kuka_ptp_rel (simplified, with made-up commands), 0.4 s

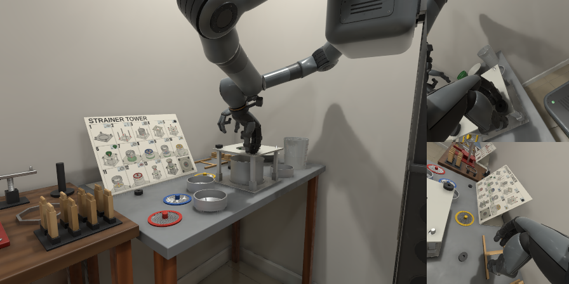R joints 43 56 -62 84 81 -37 -19, 625 -226 187, -1 -2 -100, 67 74 -2, 40, tips 16 18 123, 26 75 124, 6 75 125, -13 40 67. L joints 39 54 -80 120 56 -40 -13, 371 26 162, -2 4 -100, -6 100 4, 36, tips 17 -21 124, 26 -74 125, 6 -73 125, -13 -40 67. Torso joints 855. Base. Camera -35 775 312, 60 -79 -15, -80 -61 0

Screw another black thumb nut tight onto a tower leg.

R: PTP_REL {A1 0.06, A2 -0.02, A3 0.07, A4 -0.16, A5 0.26, A6 -0.10, A7 -0.24}
R: GRIP(40.9)
L: PTP_REL {A1 -25.99, A2 -10.90, A3 12.80, A4 1.29, A5 -46.21, A6 -15.85, A7 44.74}
L: GRIP(35.0)
L: SET_index({index_x 0.6, index_y 1.0, index_z 0.1})
SET_torso({t1 -0.9})
